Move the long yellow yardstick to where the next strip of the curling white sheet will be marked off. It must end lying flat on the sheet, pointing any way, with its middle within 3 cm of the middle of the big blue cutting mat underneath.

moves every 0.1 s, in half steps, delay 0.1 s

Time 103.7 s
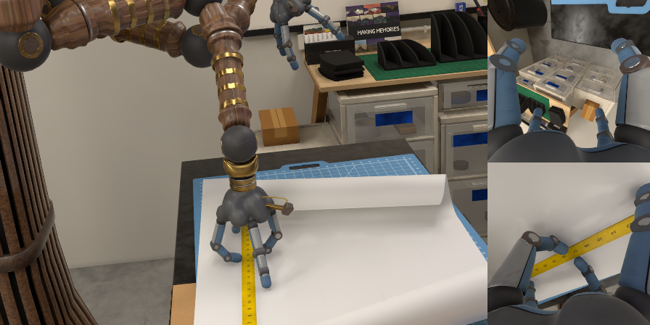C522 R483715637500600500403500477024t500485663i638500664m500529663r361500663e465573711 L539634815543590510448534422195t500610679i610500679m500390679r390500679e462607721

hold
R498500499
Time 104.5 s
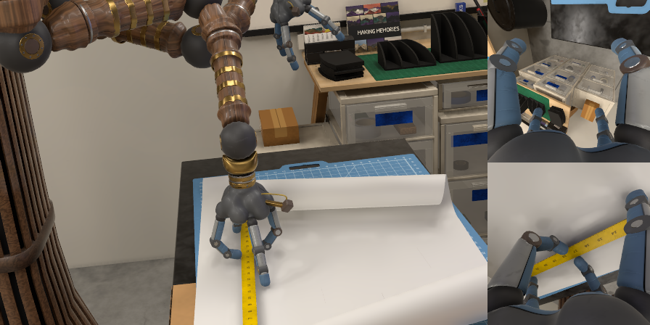C522 R483711635500600502403501477024t500485663i629500671m500529664r372500671e465575712 L539635815543590510448534422195t500610679i610500679m500390679r390500679e462608721

R498494490i498500501
Rr501500500
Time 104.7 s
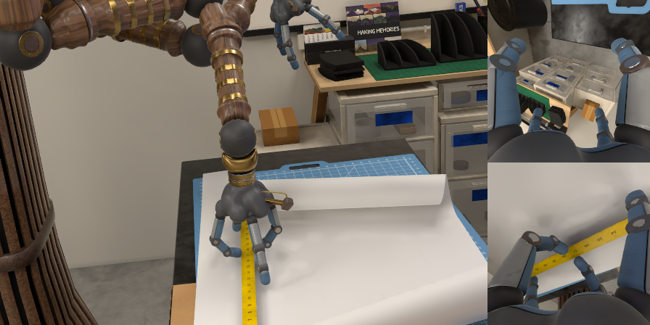C522 R483709633500600503403501477024t500485663i628500671m500529664r373500671e466574711 L539634815543590510448534422195t500610679i610500679m500390679r390500679e462606721

Ri501500500r499500500
Rm500495497
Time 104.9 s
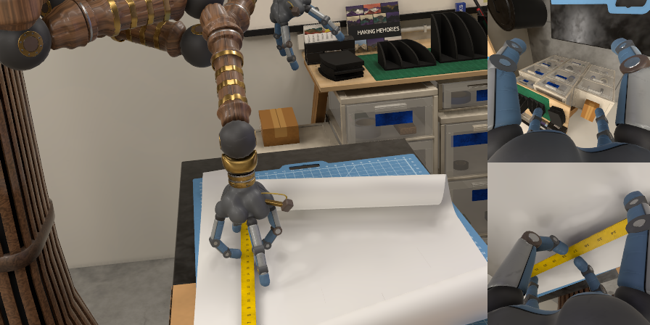C522 R483710633500600503403501477024t500485663i627500671m500529664r374500672e466574711 L539635815543590510448534422195t500610679i610500679m500390679r390500679e462607721

Ri501500499r498500499
hold
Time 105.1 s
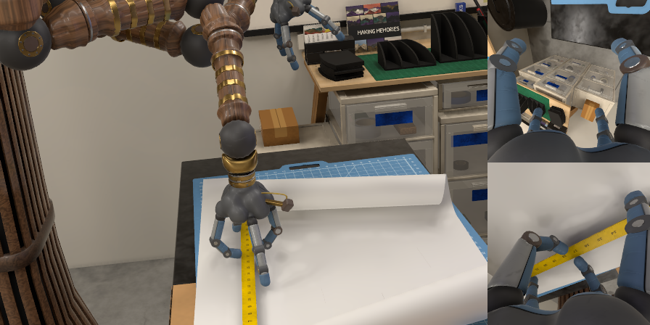C522 R483710633500600503403501477024t500485663i628500671m500529664r372500671e466574711 L539635815543590510448534422195t500610679i610500679m500390679r390500679e462607721

hold
hold
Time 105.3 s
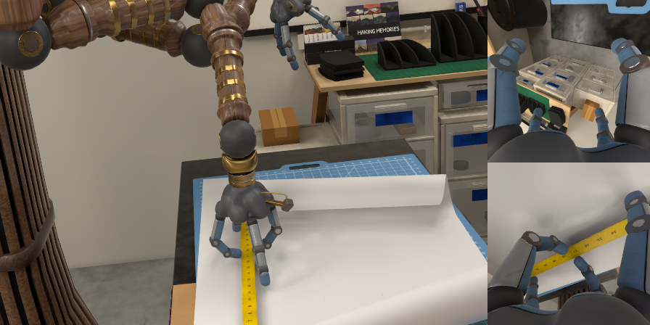C522 R483710633500600503403501477024t500485663i627500671m500529664r372500671e466574711 L539635815543590510448534422195t500610679i610500679m500390679r390500679e462607721

hold
hold
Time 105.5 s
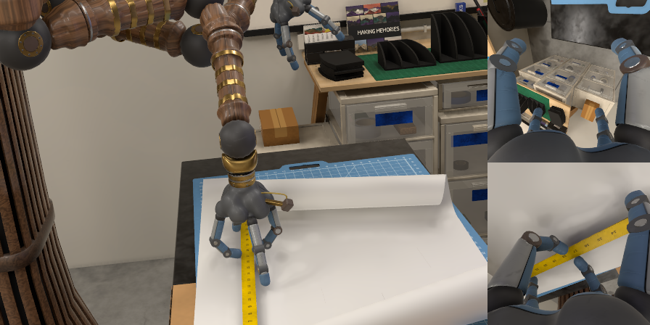C522 R483710633500600503403501477024t500485663i628500670m500529664r372500671e466574711 L539634815543590510448534422195t500610679i610500679m500390679r390500679e462607721

hold
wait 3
R492498503
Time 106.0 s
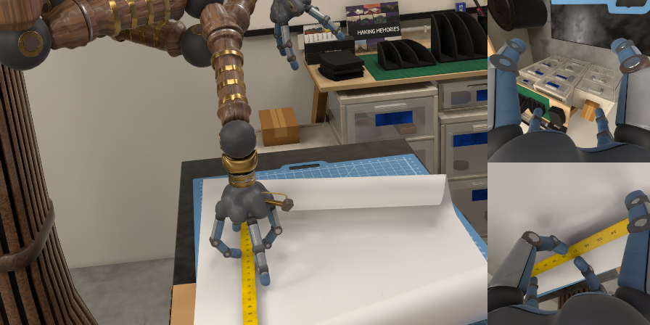C522 R483710633500600503403501477024t500485663i628500670m500529664r372500671e466574711 L539634815543590510448534422195t500610679i610500679m500390679r390500679e462607721

R487498509499500502500
R482498518
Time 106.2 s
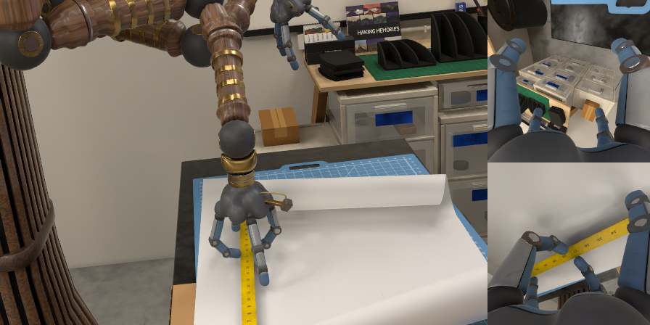C522 R482710633500600503403501477024t500485663i628500670m500529664r372501671e466574711 L539635815543590510448534422195t500610679i610500679m500390679r390500679e462607721

R476498526500498500500
R472498535e489482514
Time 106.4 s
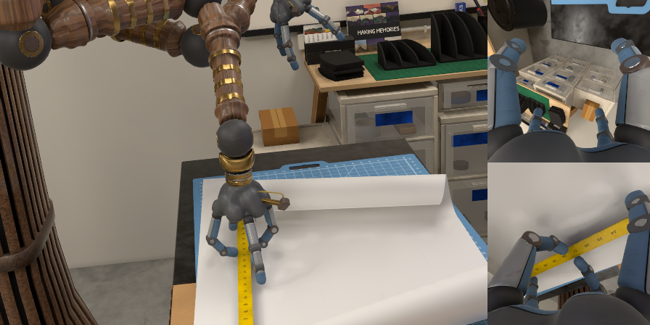C522 R480710636500600503403500477024t500485663i628500670m500529664r372501671e465574713 L539634815543590510448534422195t500610679i610500679m500390679r390500679e462607721

R472498544500496500500e487472514
R475498552500496500500e489456510
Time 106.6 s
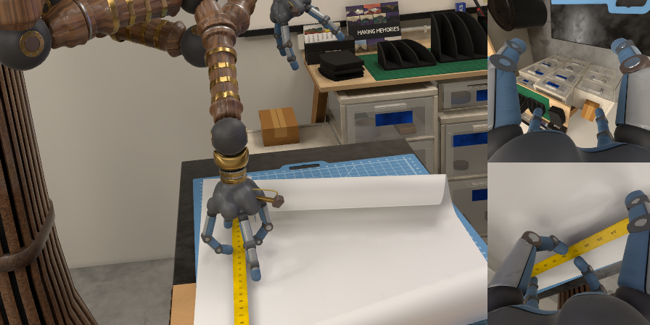C522 R477710640500600503403501476024t500485663i628500670m500529664r372501671e463572715 L539635815543590510448534422195t500610679i610500679m500390679r390500679e462607721

R476498555500494500500e489454510
R481496553500494500500e488462507
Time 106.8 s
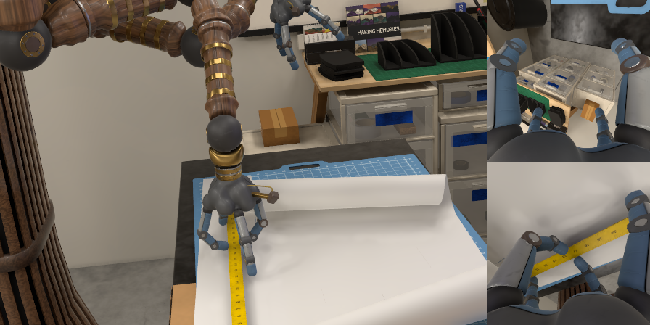C522 R475709646500600503403501474024t500485663i628500670m500529664r372501671e461568717 L539634815543590510448534422195t500610679i610500679m500390679r390500679e462607721

R483500549502494501500e485476513
R490498539502490501500e489480510
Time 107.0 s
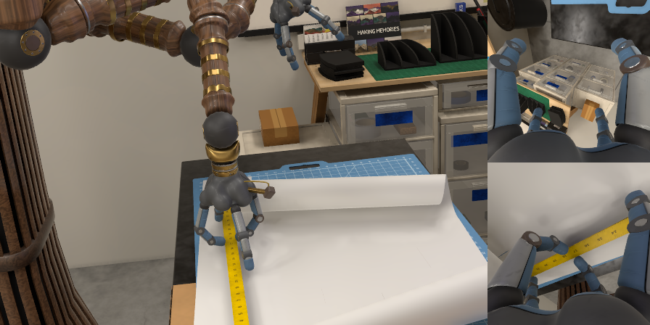C522 R473710651500600503404501472024t500485663i628500670m500528664r372501670e460563718 L539635815543590510448534422195t500610679i610500679m500390679r390500679e462607721

R493498528500486500500e496482500
R498498517500480500500e505478489
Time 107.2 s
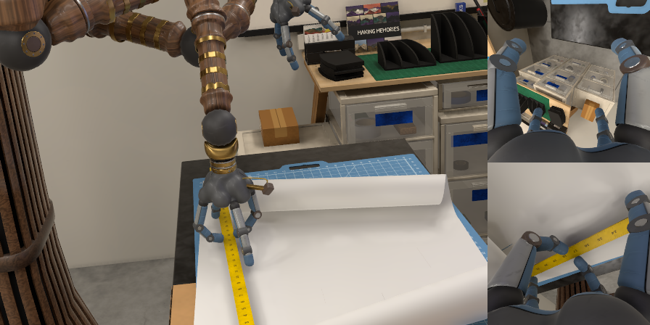C522 R472710655500600503405501468024t500485663i628500670m500528664r371501670e458561720 L539634815543590510448534422195t500610679i610500679m500390679r390500679e462607721

R503498508502474501500e506488492
R512498503502470501500
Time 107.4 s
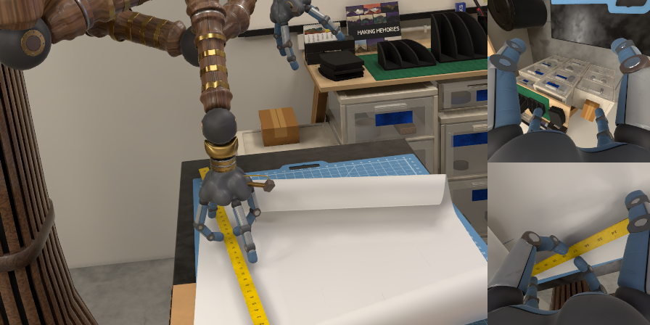C522 R472709657499600503408501460024t500485663i628500670m500528664r371501670e458559719 L539634815543590510448534422195t500610679i610500679m500390679r390500679e462607721

R517500502500468500500
R522498500500466500500e502508501
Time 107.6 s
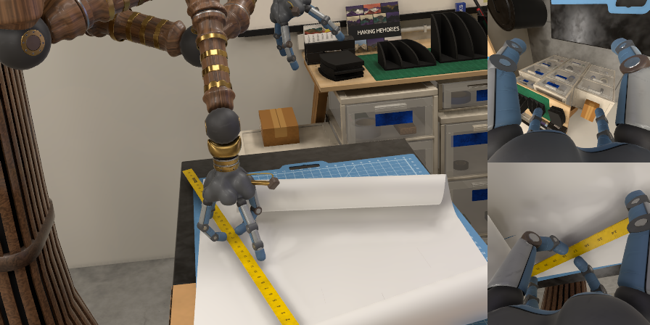C522 R474710657499600503414500449024t500485663i628500670m500528664r371501670e458559720 L539635815543590510448534422195t500610679i610500679m500390679r390500679e462607721

R527498500500466500500e508502488
R534500494500466500500e507514495
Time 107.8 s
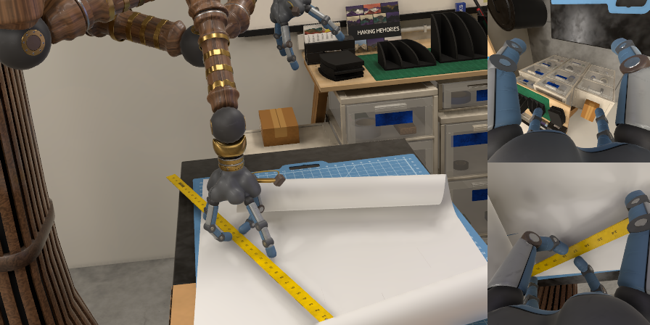C522 R477710658498600503421500438024t500485663i628500670m500528664r371501670e457560720 L539635815543590510448534422195t500610679i610500679m500390679r390500679e462607721

R539502492499466497500e503526504
R545502490499466497500e509522495
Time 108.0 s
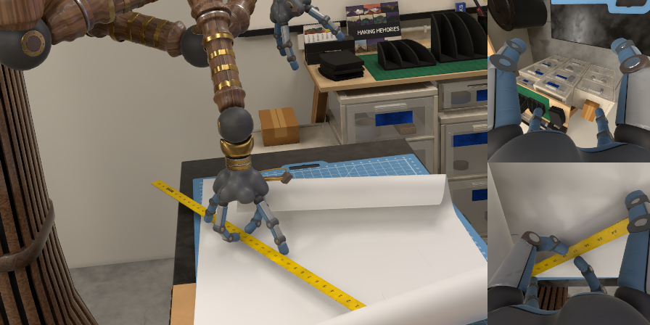C522 R481710657498600502430500428024t500485663i628500670m500528664r371501670e458560720 L539634815543590510448534422195t500610679i610500679m500390679r390500679e462607721

R551502491500466500500e516510481
R556500489500466500500e514518485
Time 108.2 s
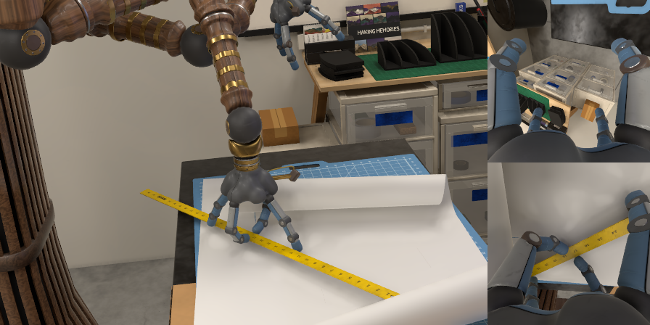C522 R487710656498600502440500420024t500485663i628500670m500528664r371501670e458563720 L539634815543590510448534422195t500610679i610500679m500390679r390500679e462607721

R562500488499466497500e511530492
R567500490499466497500
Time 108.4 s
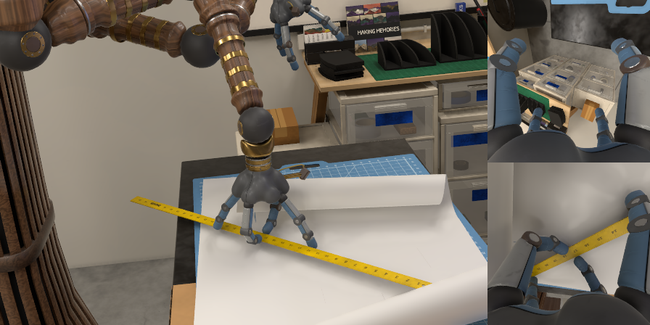C522 R493711655498600501451500413023t500485663i628500670m500528664r371501670e460564718 L539635815543590510448534422195t500610679i610500679m500390679r390500679e462607721

R572500488499468497500
R577500488501468498500e517546484
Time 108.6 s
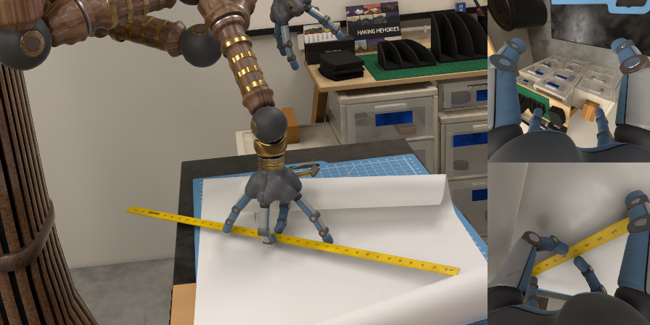C522 R501711654498600501463500407023t500485663i628500670m500528664r371501670e461567717 L539635815543590510448534422195t500610679i610500679m500390679r390500679e462607721

R581498488501466498500
R585500490501466498500
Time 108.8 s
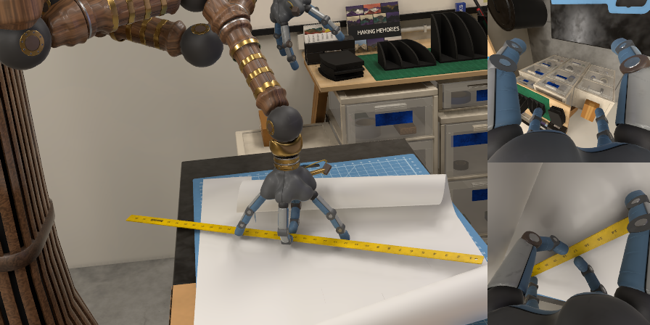C522 R510711653498600501475500403023t500485663i628500670m500528664r371501670e463571715 L539634815543590510448534422195t500610679i610500679m500390679r390500679e462607721

R587498491501466498500
R580496492499470497500
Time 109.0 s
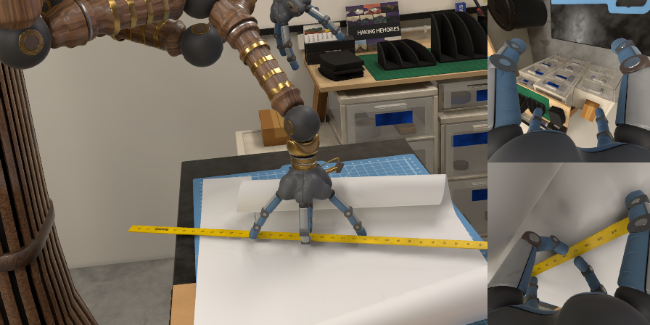C522 R520711652498600501488500401023t500485663i628500670m500528664r371501670e465574712 L539635815543590510448534422195t500610679i610500679m500390679r390500679e462606721

R564498496499476497500
R546498498501484498500
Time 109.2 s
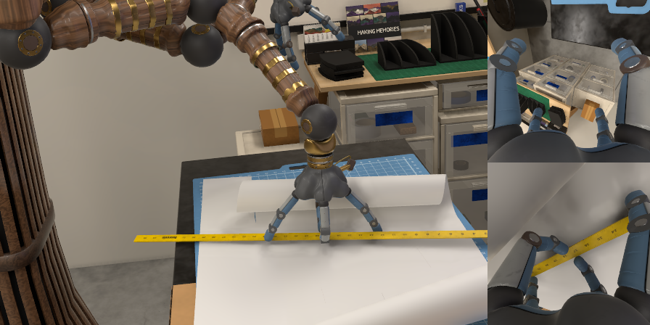C522 R528711651498600500499500400023t500485663i628500670m500528664r371501670e467577709 L539635815543590510448534422195t500610679i610500679m500390679r390500679e462606721

R528496498501490498500 L496498500
R512496499
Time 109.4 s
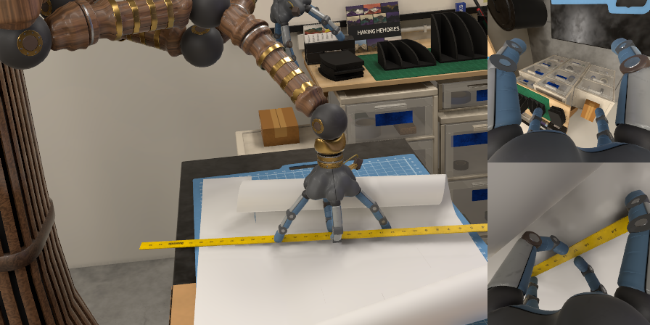C522 R533711651498600500505500400023t500486663i628500670m500528664r371501670e469579706 L539635815543590510448534422195t500610679i610500679m500390679r390500679e462606721

hold
hold
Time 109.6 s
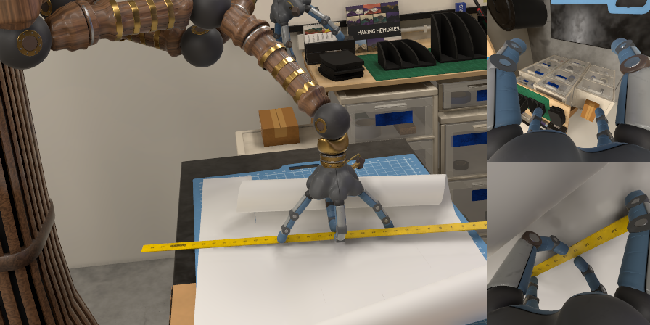C522 R534711651498600500506500400023t500486663i628500670m500528664r371501670e469580705 L539635815543590510448534422195t500610679i610500679m500390679r390500679e462607721

hold
R499502502t500502498i501500500
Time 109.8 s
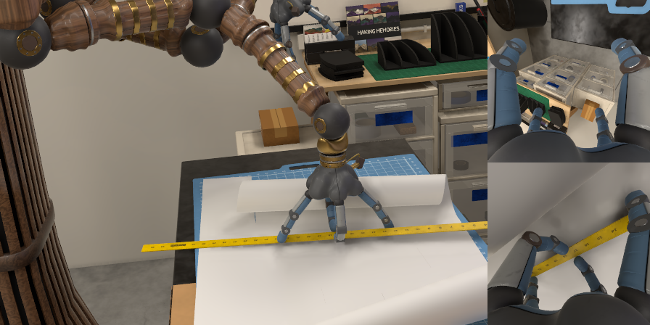C522 R534711651499600500506500400023t500486663i628500670m500528664r371501670e469580705 L539635815543590510448534422195t500610679i610500679m500390679r390500679e462607721

R500506504499500497500i502500499r499499499
R497508505t500502499i503500499r498499498
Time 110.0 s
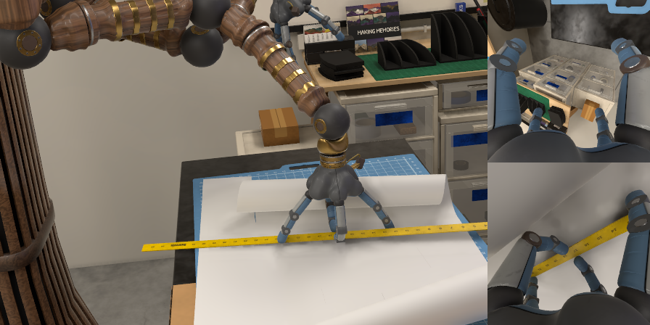C522 R534712651499600500506500400021t500486663i629500670m500527663r371501670e469580705 L539635815543590510448534422195t500610679i610500679m500390679r390500679e462607721

R497508505i503500498r496500498e506506492
R496508503i503500498r496500498
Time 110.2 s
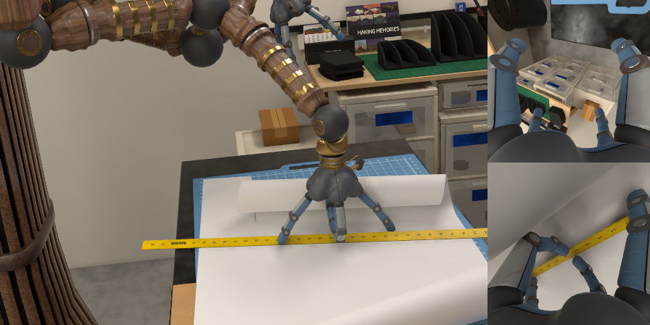C522 R534713652500600500506500400017t500487662i631500669m500524661r370500669e469581706 L539635815543590510448534422195t500610679i610500679m500390679r390500679e462607721

Rt500501500i503500498r497500498
R500498500i503500498r499500499 L498498499
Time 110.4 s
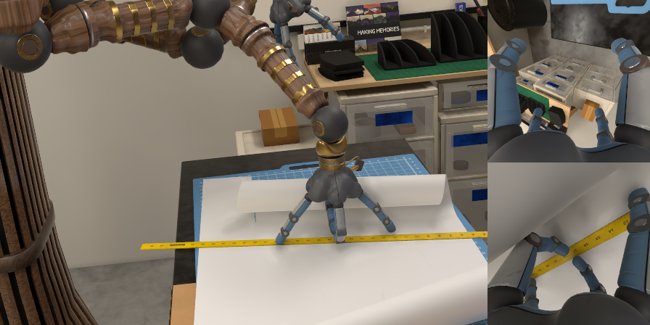C522 R534713652500600500506500400017t500487662i632500668m500524661r366500667e469580705 L539635815543590510448534422195t500610679i610500679m500390679r390500679e462608721

Rr499500499
R498498499i501500499
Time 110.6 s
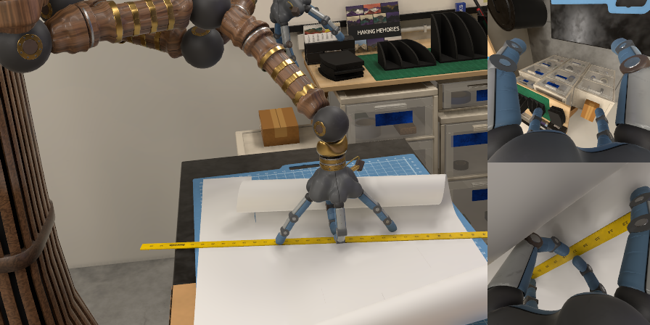C522 R535713652500600500506500400016t500488662i634500667m500524661r366500667e469580705 L539635815543590510448534422195t500610679i610500679m500390679r390500679e462607721

Ri501500499
hold
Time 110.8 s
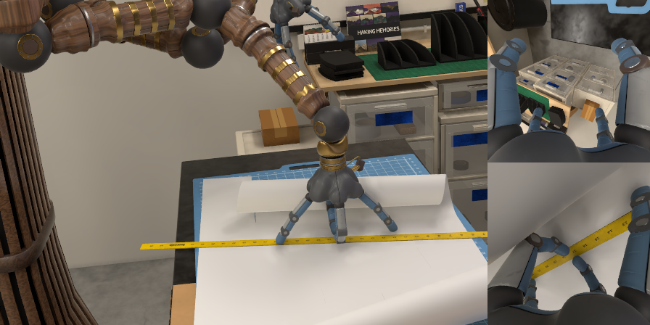C522 R535713652500600500506500400016t500488662i634500667m500524661r366500666e469580705 L539635815543590510448534422195t500610679i610500679m500390679r390500679e462608721

Rr499500499
Rt500497500i502500499m500501500r498500498
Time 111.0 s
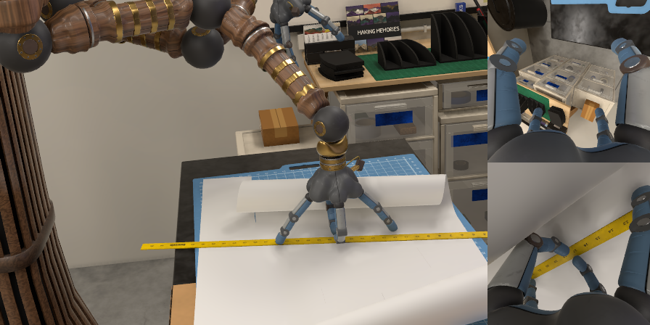C522 R535713652500600500506500400016t500488662i635500666m500524661r365500666e469580705 L539635815543590510448534422195t500610679i610500679m500390679r390500679e462608721

Rt500489501i506500495m500504501r493500495
Rt500483501i510500493m500507501r491500493
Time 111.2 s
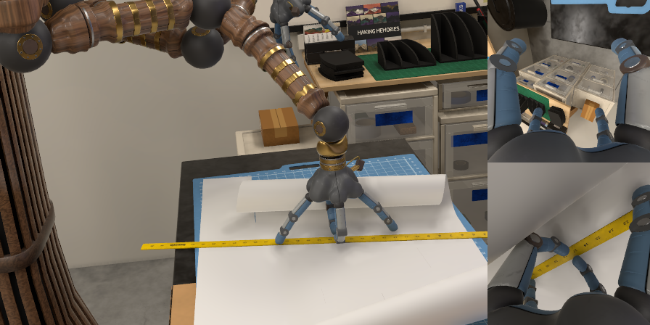C522 R535713652500600500506500400018t500487662i636500665m500524661r364500665e469580705 L539635815543590510448534422195t500610679i610500679m500390679r390500679e462608721

Rt500484501i509500493r492500494
Rm500504501r494500495
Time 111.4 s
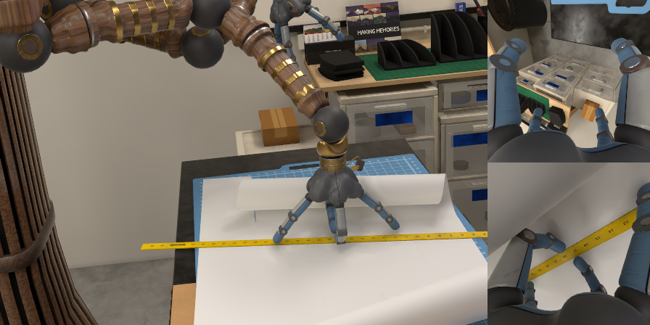C522 R535713652500600500506500400033t500475663i642500661m500528662r358500661e469580705 L539635815543590510448534422195t500610679i610500679m500390679r390500679e462608721

hold
hold
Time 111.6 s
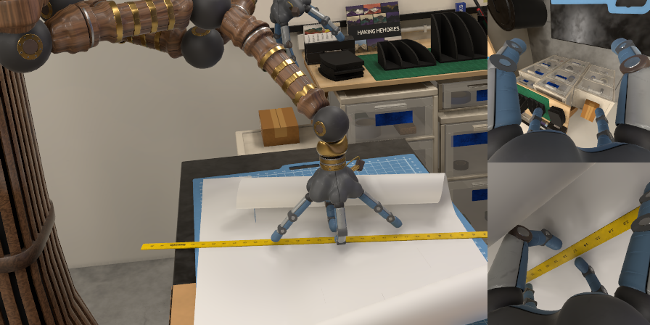C522 R535713652500600500506500400042t500469663i646500657m500530662r355500658e469580705 L539635815543590510448534422195t500610679i610500679m500390679r390500679e462608721

hold
R498484499
R498464499
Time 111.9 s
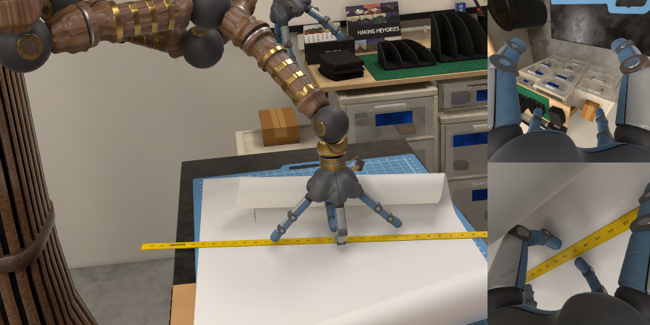C522 R535713652500600500506500400042t500469663i646500658m500531663r354500657e469580705 L539635815543590510448534422195t500610679i610500679m500390679r390500679e462608721

R496436500500500496500
R493412501499500488500
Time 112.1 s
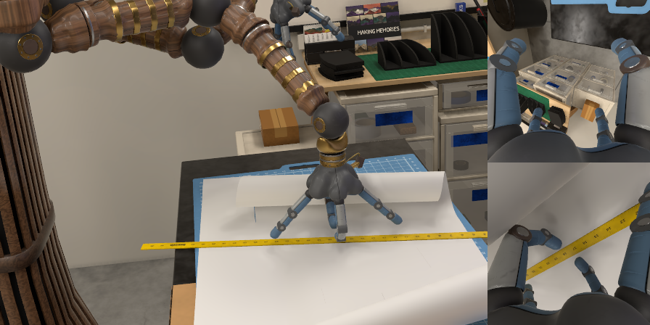C522 R535710652500600500506500400042t500469663i646500658m500531663r354500657e469577706 L539635815543590510448534422195t500610679i610500679m500390679r390500679e462608721

R491396500499500479500
R487394498500500473500e464414534
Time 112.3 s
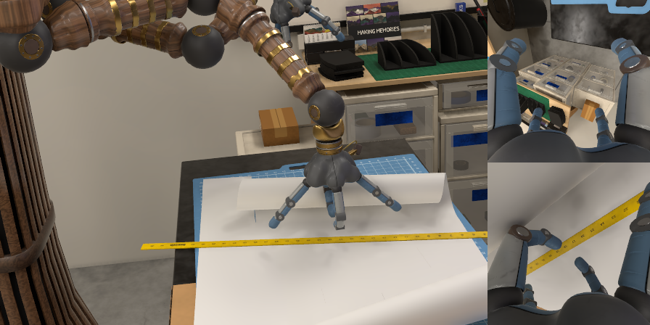C522 R534701652504600500506499400042t500469663i646500658m500531663r354500657e467569708 L539635815543590510448534422195t500610679i610500679m500390679r390500679e462608721

R483400498500500469500e456450550
R482410500500500467500e446486570
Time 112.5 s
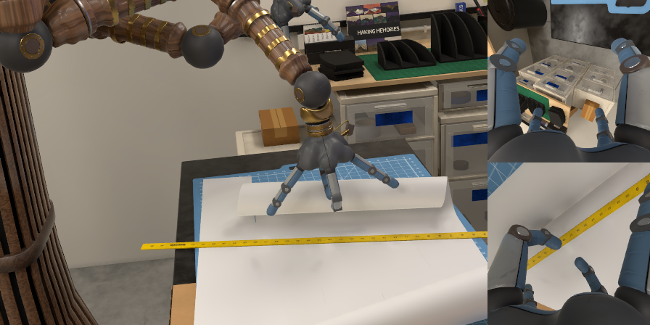C522 R534689652515599500506499400042t500469663i646500658m500531663r354500657e462558712 L539635815543590510448534422195t500610679i610500679m500390679r390500679e462607721

R484422501500500467500e449496564
R485434499500500469500e460492545
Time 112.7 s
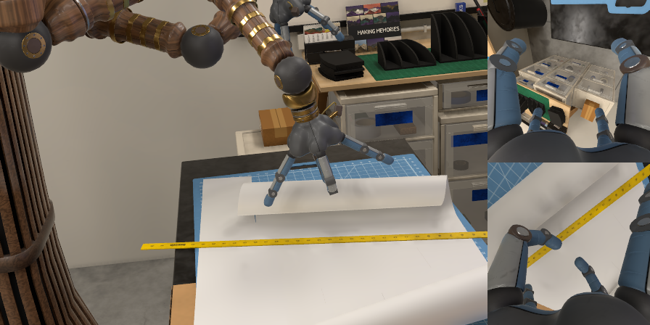C522 R532679652527596500506499400042t500469663i646500658m500531663r354500657e456555720 L539635815543590510448534422195t500610679i610500679m500390679r390500679e462607721

R484456497499500475500e467526546
R486472498500500482500e468576558
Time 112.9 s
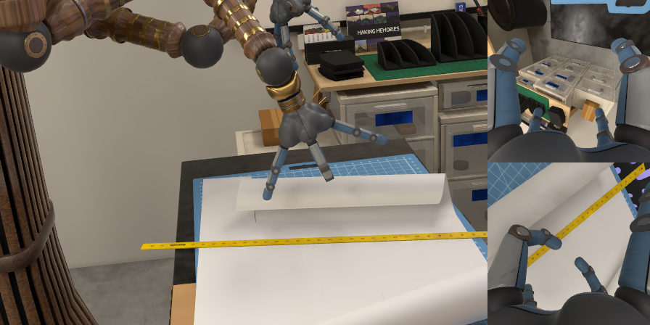C522 R531671652538592500505498400042t500469663i646500658m500531663r354500657e451553725 L539635815543590510448534422195t500610679i610500679m500390679r390500679e462607721

R491486500499500488500e476578544
R499494502e491542518
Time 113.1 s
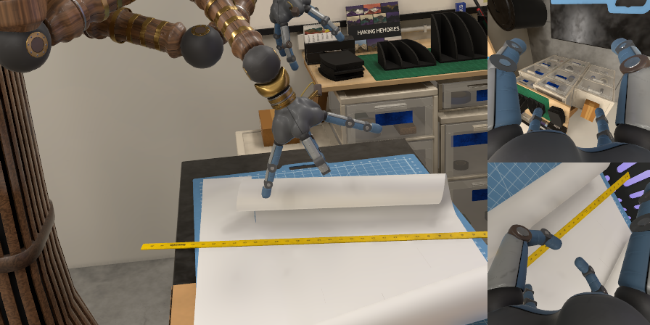C522 R530668652545589500505497400042t500469663i646500658m500531663r354500657e447560731 L539635815543590510448534422195t500610679i610500679m500390679r390500679e462607721

R500500500
hold
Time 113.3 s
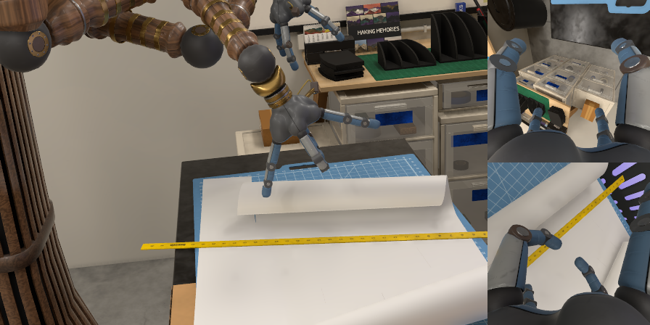C522 R530667652547588499505497400042t500469663i646500658m500531663r354500657e445564734 L539635815543590510448534422195t500610679i610500679m500390679r390500679e462607721

hold
hold
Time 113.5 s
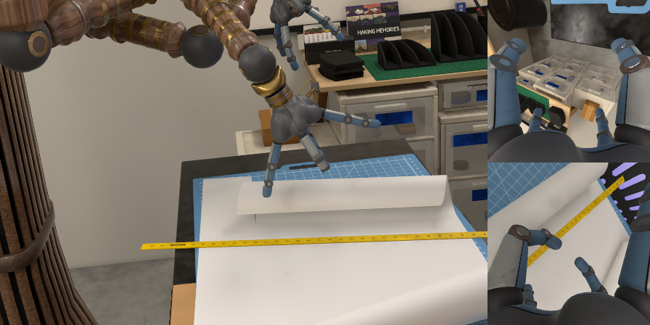C522 R530667652547588499505497400042t500469663i646500658m500531663r354500657e445564734 L539635815543590510448534422195t500610679i610500679m500390679r390500679e462607721

hold
hold
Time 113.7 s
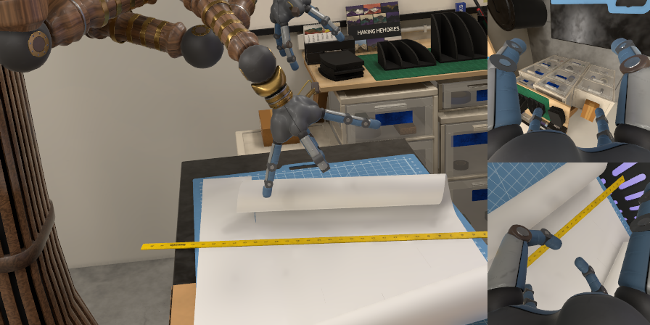C522 R530667652547588499505497400042t500469663i646500658m500531663r354500657e445564734 L539635815543590510448534422195t500610679i610500679m500390679r390500679e462607721

hold
hold
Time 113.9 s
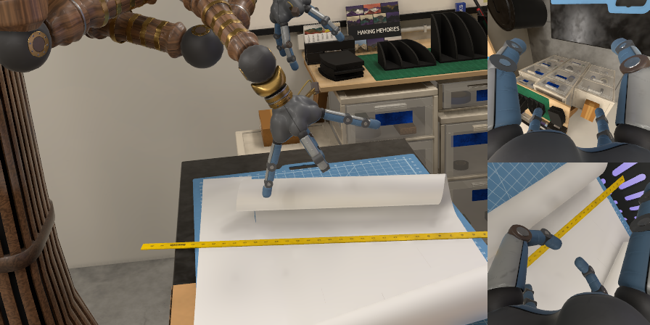C522 R530667652547588499505497400042t500469663i646500658m500531663r354500657e445565734 L539635815543590510448534422195t500610679i610500679m500390679r390500679e462607721

hold
hold
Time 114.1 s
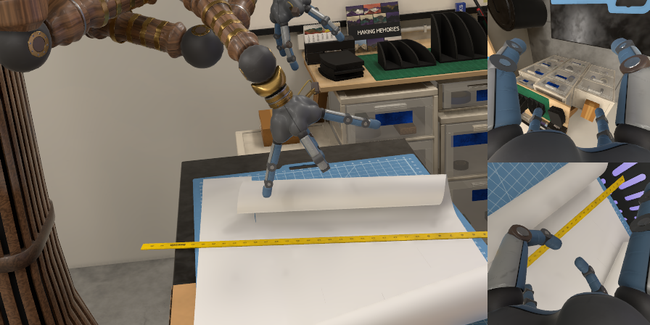C522 R530667652547588499505497400042t500469663i646500658m500531663r354500657e445565734 L539635815543590510448534422195t500610679i610500679m500390679r390500679e462607721

hold
hold
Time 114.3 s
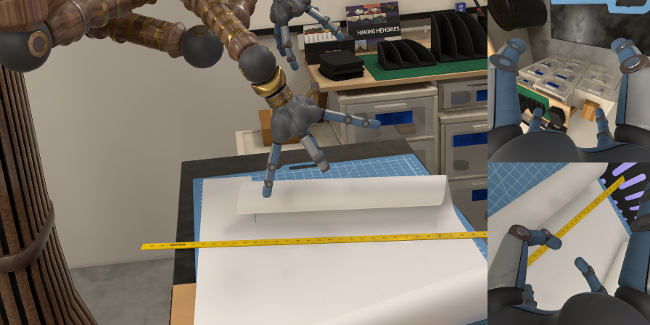C522 R530667652547588499505497400042t500469663i646500658m500531663r354500657e445565734 L539635815543590510448534422195t500610679i610500679m500390679r390500679e462607721

hold
hold
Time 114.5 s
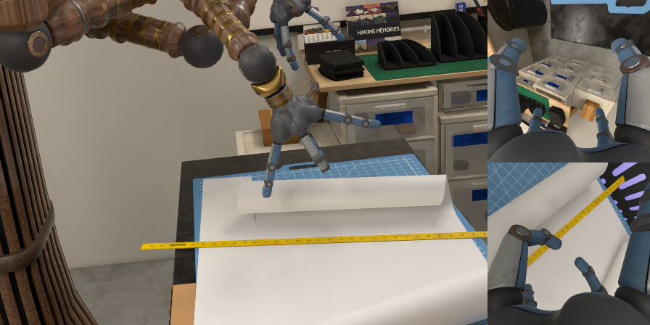C522 R530667652547588499505497400042t500469663i646500658m500531663r354500657e445565734 L539635815543590510448534422195t500610679i610500679m500390679r390500679e462607721

hold
hold
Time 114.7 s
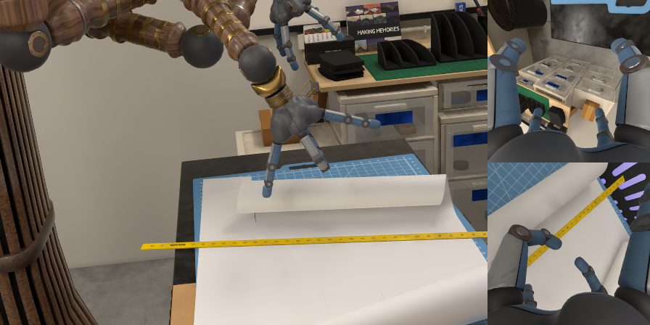C522 R530667652547588499505497400042t500469663i646500658m500531663r354500657e445565734 L539635815543590510448534422195t500610679i610500679m500390679r390500679e462607721

hold
hold
